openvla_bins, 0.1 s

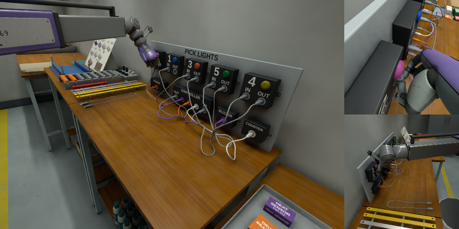R -88 -259 953, 17 57 80, 57 60 -56, 0, tips 16 38 104, 19 58 104, 7 32 70, -8 29 64, -17 31 56. Base. Camera 390, 6 -89 -46

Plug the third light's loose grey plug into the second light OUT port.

128 128 128 128 128 128 0 128 128 128 128 128 128 128 128 128 128 128 128 128 128 128 128 128 128
